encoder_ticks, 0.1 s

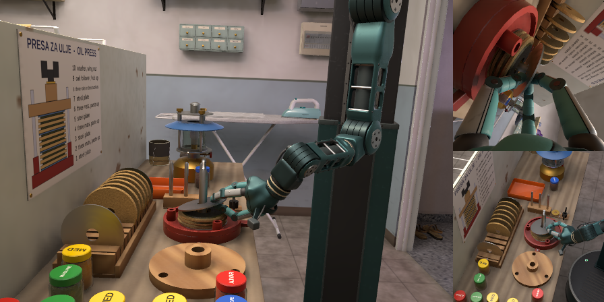R joints 32 -6 96 -32 -77 71, 269 -341 59, -15 -95 -26, -5 -26 96, 2, tips 0 -13 152, 6 4 152, -7 4 151. Torso joints 739. Base. Camera 1172 -85 374, -95 -25 -20, -26 96 4
2414,1980,3143,1678,1170,2853,2,0,-13,152,6,4,152,-7,4,151,739,0,0,2048

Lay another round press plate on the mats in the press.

2448,1987,3186,1757,1117,2781,3,0,-14,151,7,5,151,-7,5,150,739,0,0,2048
